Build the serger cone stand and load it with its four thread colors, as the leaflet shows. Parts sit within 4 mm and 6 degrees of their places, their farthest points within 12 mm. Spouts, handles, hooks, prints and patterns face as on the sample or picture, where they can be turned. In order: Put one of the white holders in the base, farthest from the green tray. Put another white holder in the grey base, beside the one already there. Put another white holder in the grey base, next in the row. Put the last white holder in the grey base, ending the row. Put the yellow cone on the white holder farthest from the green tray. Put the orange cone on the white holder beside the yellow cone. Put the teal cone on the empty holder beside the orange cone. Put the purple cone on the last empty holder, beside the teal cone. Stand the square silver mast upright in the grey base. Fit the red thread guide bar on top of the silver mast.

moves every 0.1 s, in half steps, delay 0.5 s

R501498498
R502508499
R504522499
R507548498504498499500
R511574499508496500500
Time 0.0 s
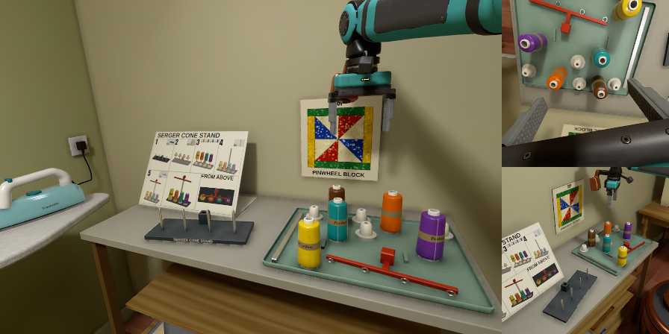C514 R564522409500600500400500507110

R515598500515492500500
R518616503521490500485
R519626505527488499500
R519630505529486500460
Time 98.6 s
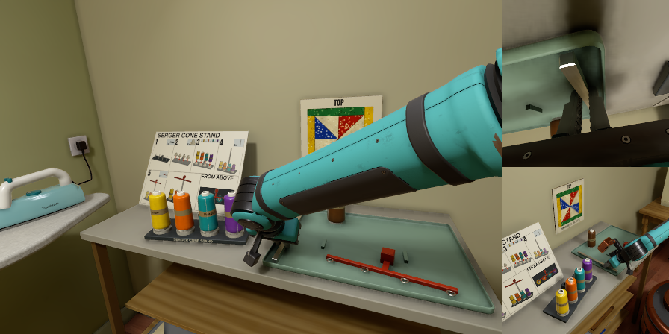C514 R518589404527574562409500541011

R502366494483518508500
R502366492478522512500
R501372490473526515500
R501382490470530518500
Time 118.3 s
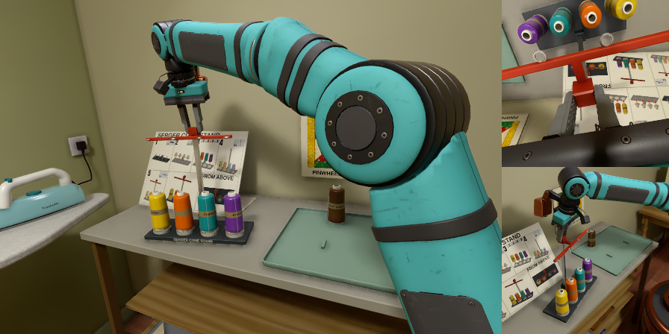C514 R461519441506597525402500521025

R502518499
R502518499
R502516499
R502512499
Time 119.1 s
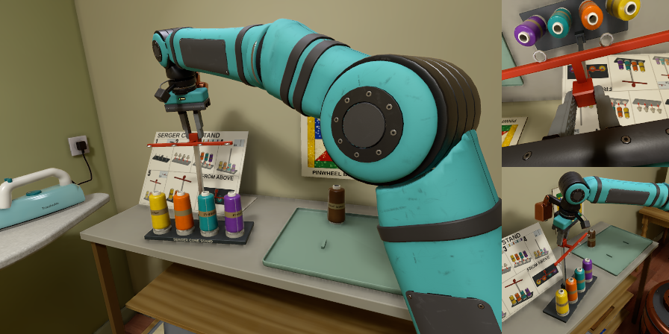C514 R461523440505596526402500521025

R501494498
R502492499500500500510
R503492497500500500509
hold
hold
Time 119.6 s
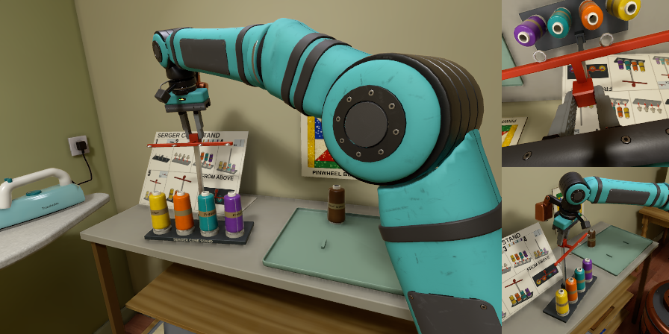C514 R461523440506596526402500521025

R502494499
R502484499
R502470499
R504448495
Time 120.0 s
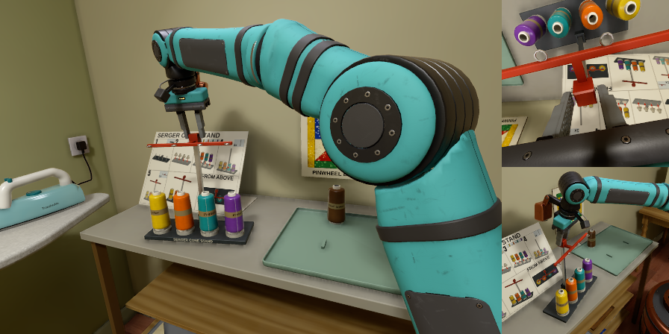C514 R461522440506596526402500521034

R507430490
R518420472
R532418453500500500526
R546428434
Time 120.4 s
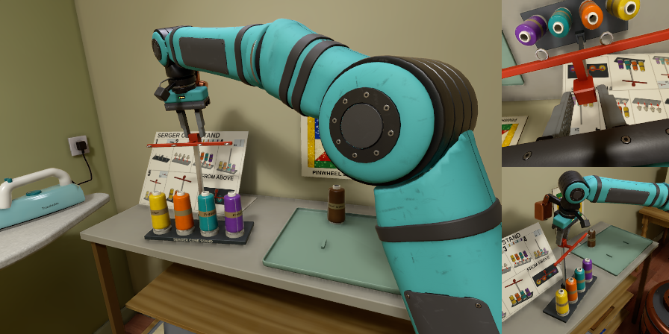C514 R461522441506596526402500521034

R552444425
R551464429
R544478440
R533486455
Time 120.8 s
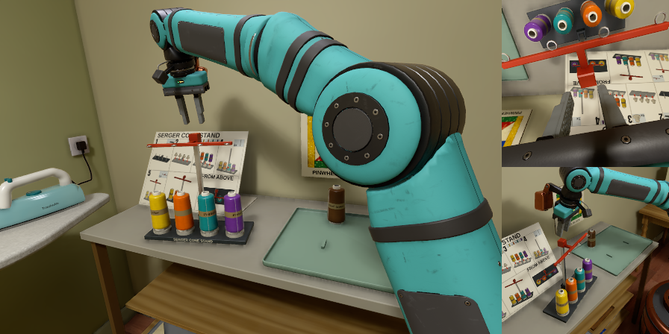C514 R462511439506596526402500521035

R524490467
R514494479
hold
hold
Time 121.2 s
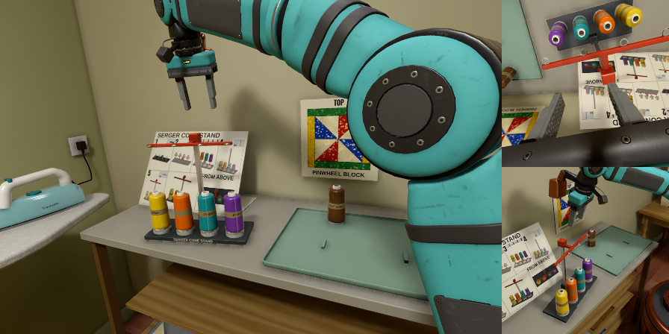C514 R470502427506596526402500521060

hold
hold
hold
hold
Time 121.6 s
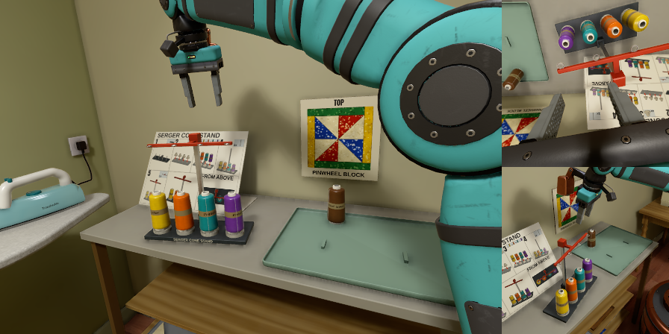C514 R474501422506596526402500521060

hold
hold
hold
hold
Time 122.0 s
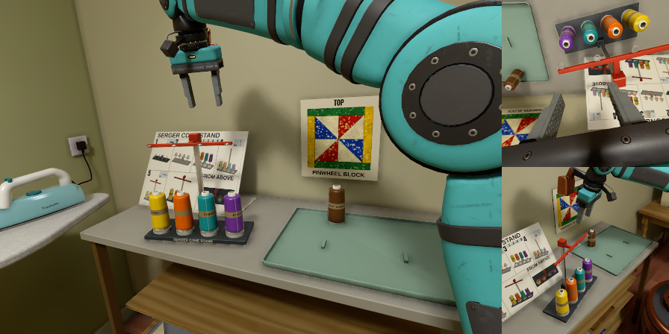C514 R474501422506596526402500521060

hold
hold
hold
hold
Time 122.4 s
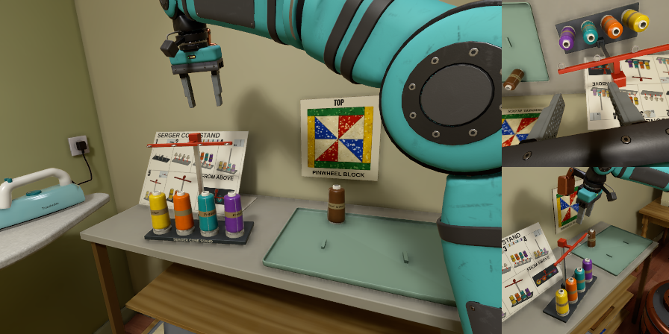C514 R474501422506596526402500521060

done
